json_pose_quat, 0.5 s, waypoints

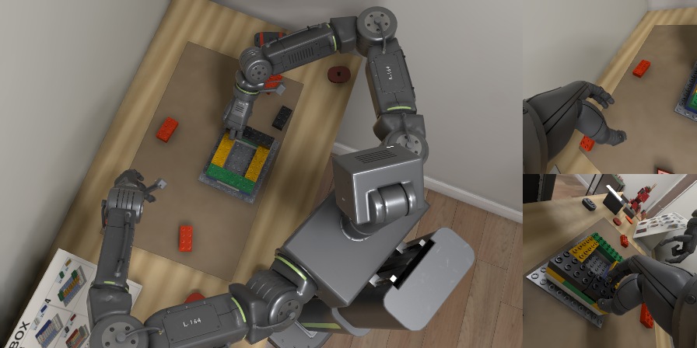R 416 -82 76, 0 1 -100, -34 94 1, 27, tips 11 18 104, 19 58 105, 5 58 105, -8 36 47, -18 35 43. L 461 207 131, -26 -24 -94, -96 16 23, 51, tips 13 -7 104, 21 -70 106, 5 -71 105, -8 -34 56, -18 -33 50. Base. Camera 137 322 1346, 12 -27 -96, -73 -67 10
{"right": {"position": [0.416, -0.082, 0.076], "rotation": [0.001, 0.173, -0.985, -0.004], "gripper": 0.027, "thumb": [0.011, 0.018, 0.104], "index": [0.019, 0.058, 0.105], "middle": [0.005, 0.058, 0.105], "ring": [-0.008, 0.036, 0.047], "little": [-0.018, 0.035, 0.043]}, "left": {"position": [0.461, 0.207, 0.131], "rotation": [0.180, 0.649, -0.739, 0.002], "gripper": 0.051, "thumb": [0.013, -0.007, 0.104], "index": [0.021, -0.070, 0.106], "middle": [0.005, -0.071, 0.105], "ring": [-0.008, -0.034, 0.056], "little": [-0.018, -0.033, 0.050]}, "base": [0.000, 0.000, 0.000]}

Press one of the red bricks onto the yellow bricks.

{"right": {"position": [0.416, -0.082, 0.075], "gripper": 0.012, "thumb": [0.014, 0.033, 0.101], "index": [0.019, 0.051, 0.104], "middle": [0.005, 0.051, 0.103], "ring": [-0.009, 0.035, 0.047]}, "left": {"position": [0.465, 0.220, 0.131], "rotation": [0.170, 0.674, -0.719, 0.007], "gripper": 0.052, "thumb": [0.012, -0.007, 0.104], "index": [0.021, -0.071, 0.106], "ring": [-0.009, -0.034, 0.055]}}
